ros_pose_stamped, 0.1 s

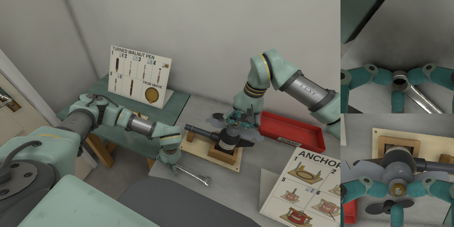R 538 -43 239, 0 0 -100, 38 92 0, 28, tips 0 -22 133, 20 11 132, -19 11 132. L 373 163 1, 0 -1 -100, 96 -27 0, 21, tips 0 23 131, 15 -7 132, -15 -7 130. Base. Head 25 48. Camera 99 35 699, 60 28 -75, 42 -91 0
right_pose: {position: {x: 0.5384, y: -0.0434, z: 0.2386}, orientation: {x: -0.195, y: -0.981, z: 0.000, w: 0.002}}
right_gripper: {position: 0.0284}
right_thumb: {thumb_x: 0.0000, thumb_y: -0.0219, thumb_z: 0.1326}
right_index: {index_x: 0.0195, index_y: 0.0110, index_z: 0.1325}
right_middle: {middle_x: -0.0195, middle_y: 0.0110, middle_z: 0.1325}
left_pose: {position: {x: 0.3734, y: 0.1629, z: 0.0010}, orientation: {x: 0.798, y: 0.603, z: -0.002, w: 0.002}}
left_gripper: {position: 0.0210}
left_thumb: {thumb_x: 0.0000, thumb_y: 0.0226, thumb_z: 0.1313}
left_index: {index_x: 0.0150, index_y: -0.0067, index_z: 0.1325}
left_middle: {middle_x: -0.0147, middle_y: -0.0074, middle_z: 0.1303}
base: {forward: 0.0000, left: 0.0000, turn_left: 0.000}
head: {pan: 0.437, tilt: 0.838}

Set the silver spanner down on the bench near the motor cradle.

right_pose: {position: {x: 0.5393, y: -0.0439, z: 0.2242}, orientation: {x: -0.207, y: -0.978, z: 0.003, w: 0.001}}
right_thumb: {thumb_x: 0.0000, thumb_y: -0.0217, thumb_z: 0.1326}
right_index: {index_x: 0.0193, index_y: 0.0106, index_z: 0.1325}
right_middle: {middle_x: -0.0192, middle_y: 0.0106, middle_z: 0.1325}
left_pose: {position: {x: 0.3734, y: 0.1630, z: 0.0009}, orientation: {x: 0.798, y: 0.603, z: -0.001, w: 0.001}}
left_gripper: {position: 0.0059}
left_thumb: {thumb_x: 0.0000, thumb_y: 0.0066, thumb_z: 0.1203}
left_index: {index_x: 0.0099, index_y: 0.0013, index_z: 0.1265}
left_middle: {middle_x: -0.0107, middle_y: 0.0027, middle_z: 0.1263}
head: {pan: 0.435, tilt: 0.838}
